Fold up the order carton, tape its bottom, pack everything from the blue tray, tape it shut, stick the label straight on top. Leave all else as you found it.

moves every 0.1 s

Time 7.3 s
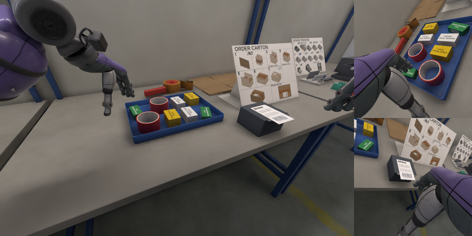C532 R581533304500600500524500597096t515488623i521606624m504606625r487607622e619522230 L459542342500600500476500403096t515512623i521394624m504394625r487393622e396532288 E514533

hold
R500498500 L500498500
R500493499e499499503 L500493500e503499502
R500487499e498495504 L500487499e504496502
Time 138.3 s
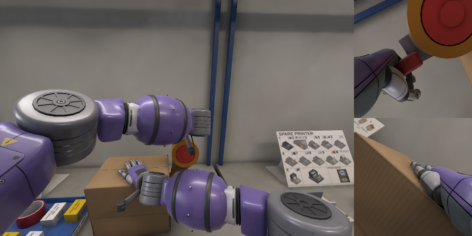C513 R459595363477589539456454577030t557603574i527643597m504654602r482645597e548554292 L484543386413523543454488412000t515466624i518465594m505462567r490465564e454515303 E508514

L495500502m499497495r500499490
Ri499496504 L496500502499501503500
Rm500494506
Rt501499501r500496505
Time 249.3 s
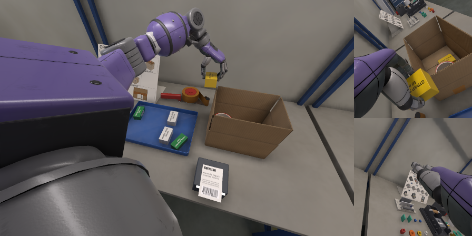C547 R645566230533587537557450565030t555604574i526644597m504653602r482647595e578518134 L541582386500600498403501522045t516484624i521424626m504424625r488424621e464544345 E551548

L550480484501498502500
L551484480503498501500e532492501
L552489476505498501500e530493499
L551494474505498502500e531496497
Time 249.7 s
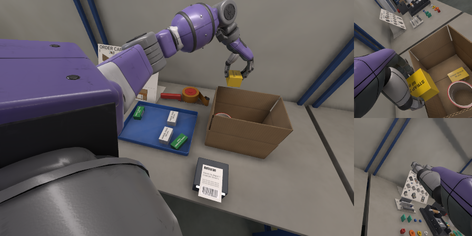C547 R645566230533587537557450565030t555604574i526644597m504653602r482647595e578518134 L563576377497600503402497519045t516484624i521424626m504424625r488424621e479541345 E551548

L551499472505497502500e532498495
L549505471506497501500
L547508470507497500500
L547513467507497500500t499487498r500502500
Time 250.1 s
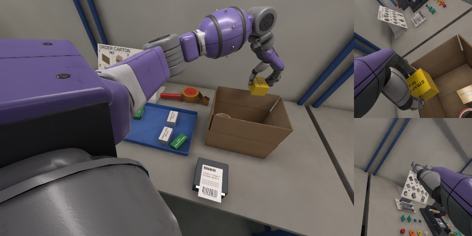C547 R644566230533587537557450565030t555604574i526644597m504653602r482647595e578518134 L584578365495599512401493514045t516484624i521424626m504424625r488424621e492540342 E551548

L536512474505497500500
L517505488
hold
hold
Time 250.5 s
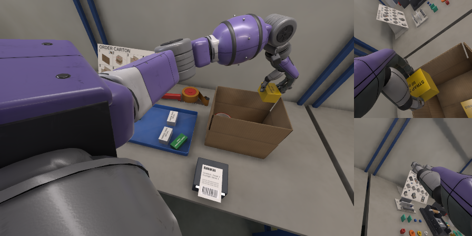C547 R644566230533587537557450565030t555604574i526644597m504653602r482647595e578518134 L591580360495599515401493512045t515484624i521424626m504424625r488424622e499542339 E551548

hold
hold
L501517499
L501534499
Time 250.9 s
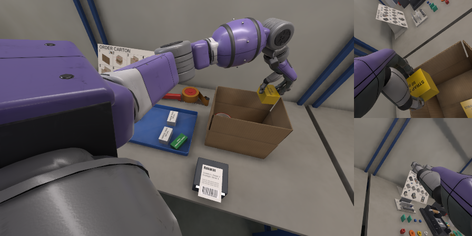C547 R644566230533587537557450565030t555604574i526644597m504653602r482647595e578518134 L591585360495599514401493512045t515484624i521424626m504424625r488424622e499543340 E551548

L500546499
L501546500
L500553499e502520492
L500554500e504519491
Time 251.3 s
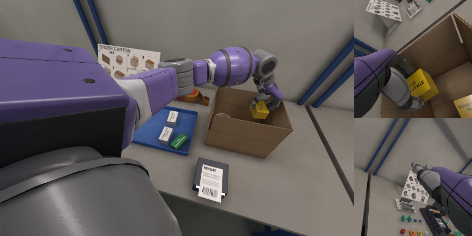C547 R645566230533587537557450565030t555604574i526644597m504653602r482647595e578518134 L591607360495599514401493512045t515484624i521424626m504424625r488424622e500552337 E551548

L500555500
L499555499
L500549500
L500543500
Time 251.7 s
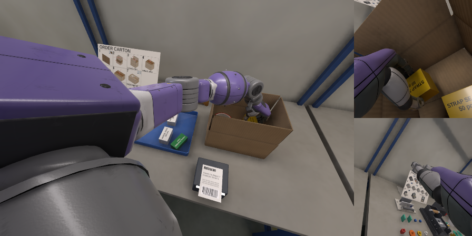C547 R644566230533587537557450565030t555604574i526644597m504653602r482647595e578518134 L591629360495599514401493512045t515484624i521424626m504424625r488424622e504561331 E551548

L500534499
L500525499
R500500500 L500513500
hold
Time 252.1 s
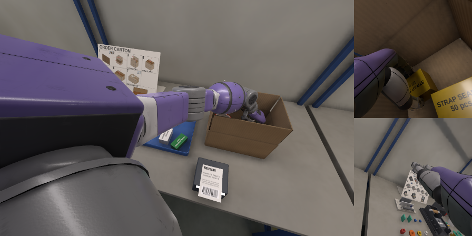C547 R645566230533587537557450565030t555604574i526644597m504653602r482647595e578518134 L591638359495599514401493512045t515484624i521424626m504424625r488424622e508565326 E551548

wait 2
Lt500490499i500506499m501502499r500502500
Lt500497500i500502500m500501500r500501500
Lt500501500i500499500m500499500r500499500
Lt500501500i500499500r500498500
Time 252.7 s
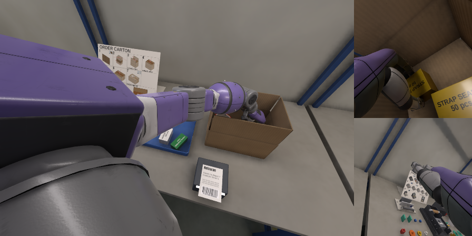C547 R645566230533587537557450565030t555604574i526644597m504653602r482647595e578518134 L591638359495599514401493512048t515486625i521423626m504423625r488423622e508565326 E551548

Lt500501500i500498500m500498500r500498500
Lt500502500i500498500m500497500r500497500
Lt500505500i500494500m500494500r500494500
Lt500505500i500493500m500494500r500493500
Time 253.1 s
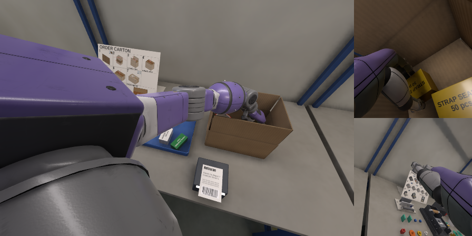C547 R645566230533587537557450565030t555604574i526644597m504653602r482647595e578518134 L591638360495599514401493512057t515490625i521419626m504418625r488418622e508565326 E551548

Lt500503500
hold
L500498500
L500488500
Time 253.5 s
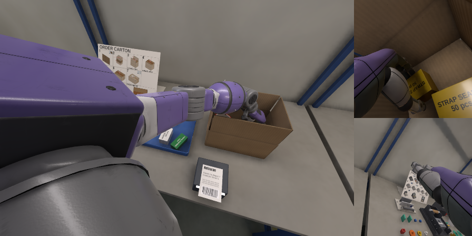C547 R645566230533587537557450565030t555604574i526644597m504653602r482647595e578518134 L591637359495599514401493512061t515491625i521415626m504415625r488415622e508565326 E551548

L500475500
L500463500
L500456500e488481517
L500451500e490478516
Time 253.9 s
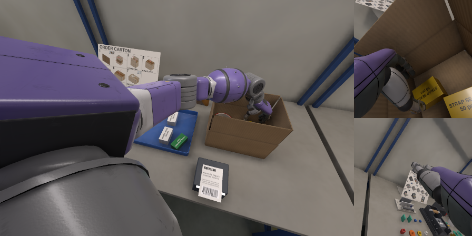C547 R645566230533587537557450565030t555604574i526644597m504653602r482647595e578518134 L591621360495599515401493512061t515491625i521415626m504415625r488415622e502560332 E551548

L501448500e492477514
L500448500e494478512
L499447501e496478511
L496449501e495479510
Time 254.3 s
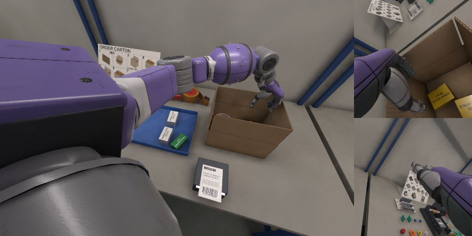C547 R645566230533587537557450565030t555604574i526644597m504653602r482647595e578518134 L591598360495599515401493512061t515491625i521415626m504415625r488415622e499551338 E551548

L491451502499501501500e492479509
L478456505498501501500
L465463508497501501500
L453473510496501502500
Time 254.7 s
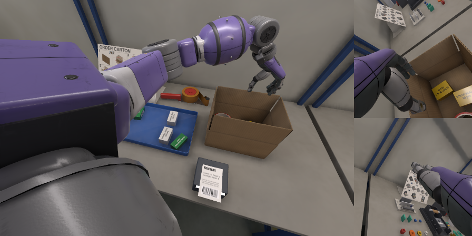C547 R644566230533587537557450565030t555604574i526644597m504653602r482647595e578518134 L579580362494599512401492513062t515491625i521415626m504415625r488415622e491543342 E551548

L446483511495501502500
L442495513495502503500
L440502513495502503500
L440510513494501503500
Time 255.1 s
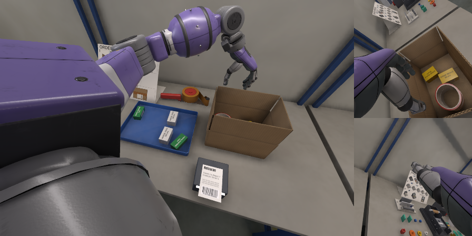C547 R644566230533587538557450565030t555604574i526644597m504653602r482647595e578518134 L554578367491599506402490516062t515491625i521415626m504415625r488415622e471542346 E551548

L440515513494501502500e452498498
L443521512495502502500e456497495
L445525512496502502500
L447530511495501502500
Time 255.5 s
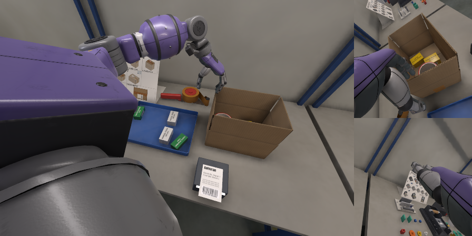C547 R645566230533587538557450565030t555604574i526644597m504653602r482647595e578518134 L530588372488599499403489519062t515491625i521415626m504415625r488415622e452542344 E551548

L450535511495501502500
L454537510496501502500
L455541510497501502500
L458544509497501502500
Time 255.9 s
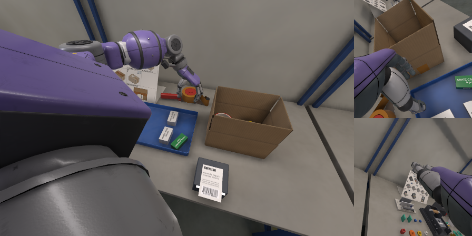C547 R645566230533587538557450565030t555604574i526644597m504653602r482647595e578518134 L510605377486599493403488522062t515491625i521415626m504415625r488415622e441542341 E551548

L461547508497501502500
L465549507497501502500
L468549507
L481531504499500501500
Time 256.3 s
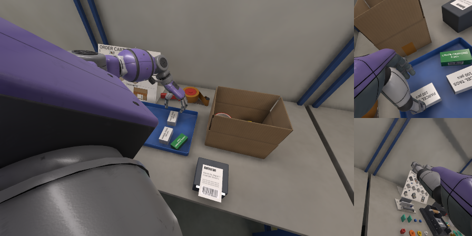C547 R645566230533587537557450565030t555604574i526644597m504653602r482647595e578518134 L495625379484598489404486523062t515492625i521415626m504415625r488415622e440548339 E551548

hold
hold
hold
L500513500t500499500i500499500
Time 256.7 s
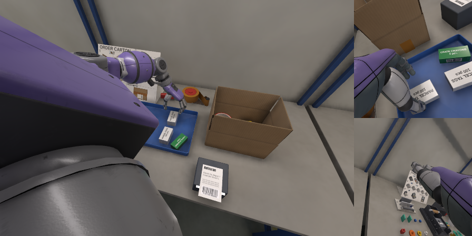C547 R645566230533587537557450565030t555604574i526644597m504653602r482647595e578518134 L495626380483598490404486523062t515491625i521415626m504415625r488415622e440549339 E551548

L500525501500501500500i500501500e511510502
L501527500
L501522501
L500520500
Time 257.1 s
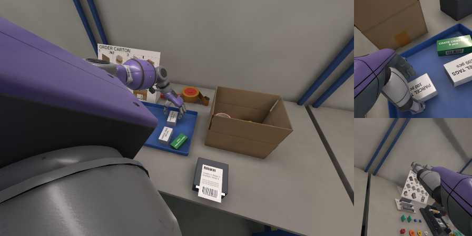C547 R644566230533587537557450565030t555604574i526644597m504653602r482647595e578518134 L495637380483598489404486524060t515491625i521416626m504415625r488415622e444553339 E551548

L500519499
L500512500
hold
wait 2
Lt500496500i500504500m500505500r500505500
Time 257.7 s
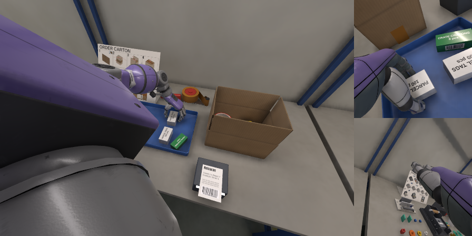C547 R644566230533587537557450565030t555604574i526644597m504653602r482647595e578518134 L495641380483598490404486524060t515491625i521416626m504415625r488415622e447557339 E551548

hold
Lt500496500i500504500m500505500r500505500
Lt500496500i500505500m500505500r500505500
Lt499496500i500505500m500505500r500505500
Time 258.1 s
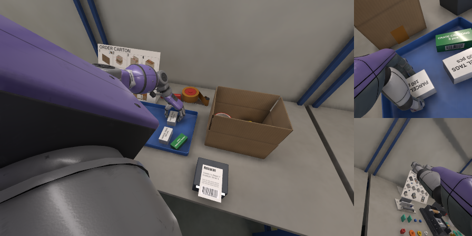C547 R644566230533587537557450565030t555604574i526644597m504653602r482647595e578518134 L495641380483598490404486524050t516486625i521421626m504422625r488421622e447557339 E551548

Lt499496500i500505500m500505500r500505500
Lt500496500i500506500m500505500r500505500
Lt500501500i500506500m500501500r500505500
Lt500497499i500502499r500506500
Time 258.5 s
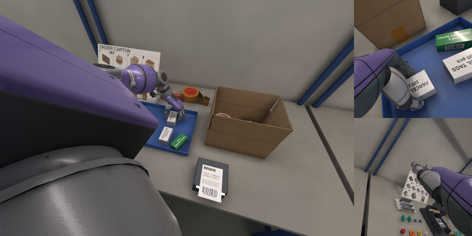C547 R644566230533587537557450565030t555604574i526644597m504653602r482647595e578518134 L495641380483598490404486524043t515485625i521427626m504426626r488427622e447557339 E551548

Lt500491499i500503499m500502499r500504500
Lt501485498i500505499m500503499r500502499
Lt500484498i500506499m500503499r500502499
L500492500i500508498m500504499
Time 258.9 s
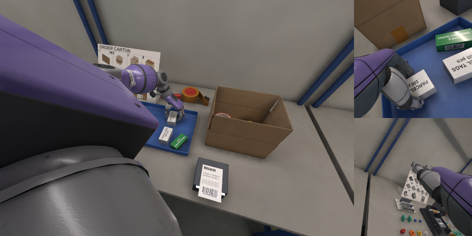C547 R644566230533587537557450565030t555604574i526644597m504653602r482647595e578518134 L495641380483598490404486524041t516483624i521427625m504427625r487428622e447557339 E551548

L500479500
L501468500
L503464499
L509460497
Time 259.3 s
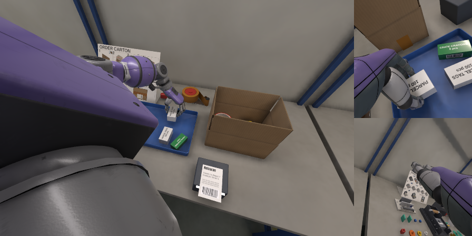C547 R644566230533587537557450565030t555604574i526644597m504653602r482647595e578518134 L495629379483598490404486524041t515483625i521427625m504427625r487428622e442550339 E551548

L516456494500499500500
L522454491
L525452489499499500500
L529452488499499500500
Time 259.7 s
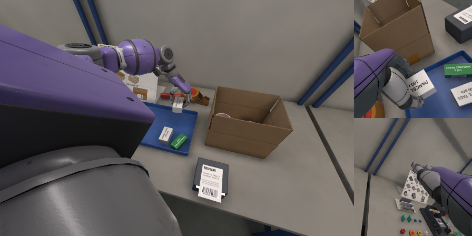C547 R644566230533587537557450565030t555604574i526644597m504653602r482647595e578518134 L504609376483598490404486523041t515483625i521427625m504427625r487428622e438543340 E551548

L533456486
L537459485500499500500e513493506
L539459484
L540462483500499500500
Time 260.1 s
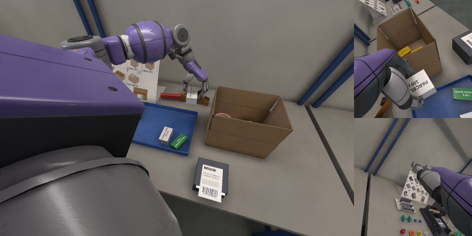C547 R645566230533587537557450565030t555604574i526644597m504653602r482647595e578518134 L519591369483598490403486521041t515483625i521427625m504427625r487428622e444540342 E551548

L542466482499498500500
L545468482
L547472481500499499500
L549477479500498499500
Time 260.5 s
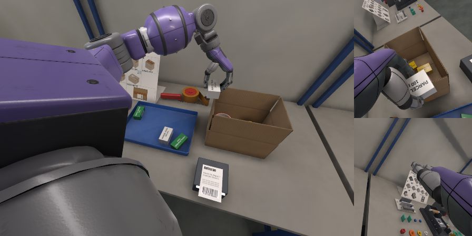C547 R645566230533587537557450565030t555604574i526644597m504653602r482647595e578518134 L539577361484598489403486519041t515483625i521427625m504427625r487428622e458540345 E551548

L549484479
L550493479500498500500t499486497i499507499
L551504479e542501499
L548515480500499500500e538503496
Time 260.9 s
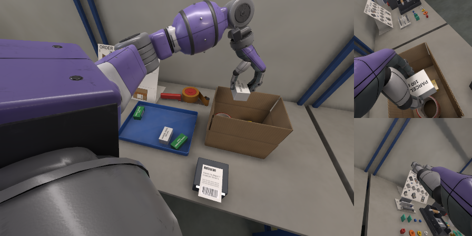C547 R644566230533587537557450565030t555604574i526644597m504653602r482647595e578518134 L560574352483598488402486517041t515482624i521427625m504427625r487428622e476541346 E551548

L545524481500499499500
L534522486
L515512493
hold
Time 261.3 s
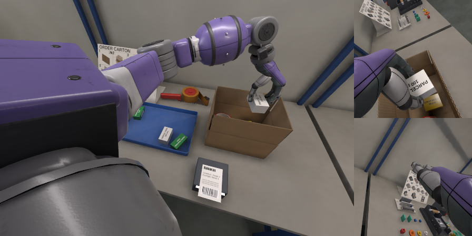C547 R644566230533587537557450565030t555604574i526644597m504653602r482647595e578518134 L574581346484598488402486516041t515482624i520427625m504427625r487428622e487544343 E551548

hold
L499500501500499500500
Lt498487498i500508499r501503499
hold
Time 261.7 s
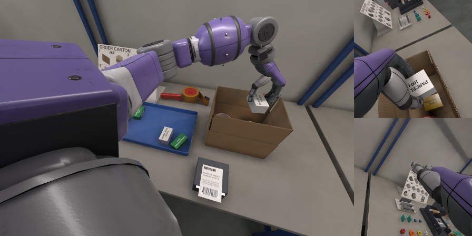C547 R644566230533587537557450565030t555604574i526644597m504653602r482647595e578518134 L574581346484598488402486515041t515482624i520427625m504427625r487428622e487544343 E551548

L500508500
L499521500
L499534499
L499539499
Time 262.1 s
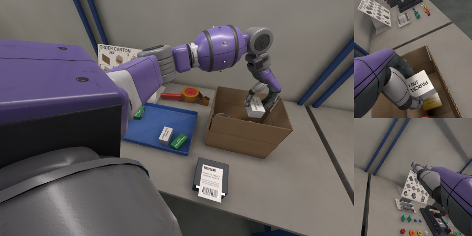C547 R644566230533587537557450565030t555604574i526644597m504653602r482647595e578518134 L574589346484598488402486515041t514483624i521427625m504427625r488428622e487547343 E551548

L500543500
L500546500
L500548500
L500548500e503517493
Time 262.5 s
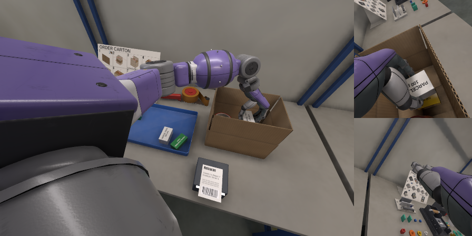C547 R644566230533587537557450565030t555604574i526644597m504653602r482647595e578518134 L574609346484598488402486515041t514483624i521427625m504427625r488428622e487556340 E551548

L500544500
L499539499t501486498i500507499r500502499
L500530499
L500523500
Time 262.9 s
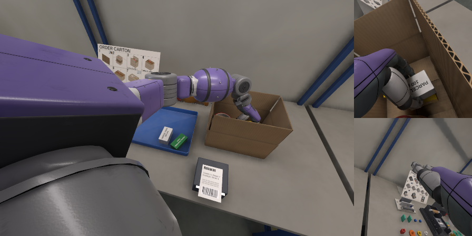C547 R644566230533587537557450565030t555604574i526644597m504653602r482647595e578518134 L574626345484598488402486515041t514483624i521427626m504427625r488428621e489562337 E551548

L500515500
L500507500
L500502500
hold
hold
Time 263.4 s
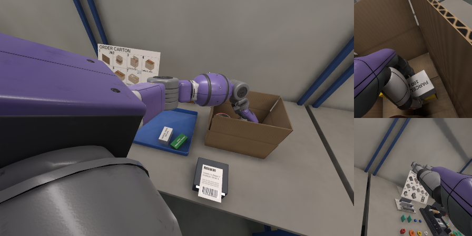C547 R644566230533587537557450565030t555604574i526644597m504653602r482647595e578518134 L574630345484598488402486515041t514483624i521427626m504427625r488428621e490564335 E551548

Lt500493499i500504499m500502499r500501500
Lt499500500i500501500m500501500r500501500
Lt500501500i500499500m500499500r500499500
Lt500501500i500498500m500498500r500498500
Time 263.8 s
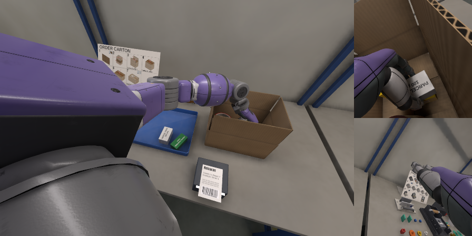C547 R644566230533587537557450565030t555604574i526644597m504653602r482647595e578518134 L574630345484598488402486515044t514485624i521426626m504426625r487427621e489564335 E551548

Lt500501500i500497500m500497500r500497500
Lt500502500i500497500m500497500r500497500
Lt500506500i500492500m500493500r500492500
Lt501504500i500494500
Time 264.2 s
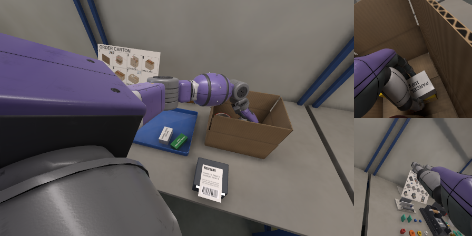C547 R644566230533587537557450565030t555604574i526644597m504653602r482647595e578518134 L574630346484598488402486515054t514488624i521420626m504420625r487420621e489564335 E551548

Lt501502500
hold
L500493500
L500479500
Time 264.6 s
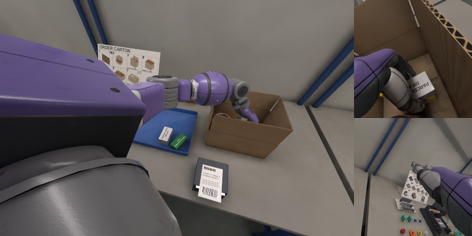C547 R644566230533587537557450565030t555604574i526644597m504653602r482647595e578518134 L574628345484598488402486515057t515489624i521418626m504418625r487418621e489564336 E551548

L500465500
L500455500
L500449500e495477511
L500446501e497475510
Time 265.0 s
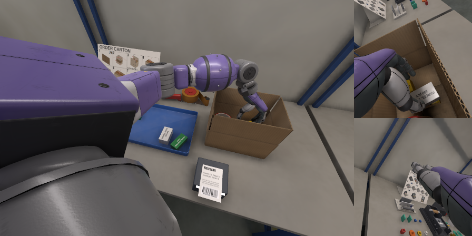C547 R644566230533587537557450565030t555604574i526644597m504653602r482647595e578518134 L574608346484598488402486515057t515489624i521418626m504418625r487418621e486556340 E551548

L498446500e496476509
L494446500500501500500
L483452501501501499500
L470456501503502498500
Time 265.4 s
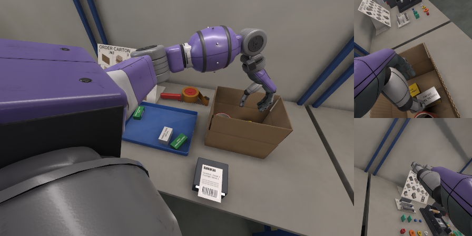C547 R644566230533587537557450565030t555604574i526644597m504653602r482647595e578518134 L568586346486598490402487516057t515489624i521418626m504418625r487418621e482547344 E551548

L456466502503503497500
L446477502504503497500
L439491502504504497500
L437503502504504496500
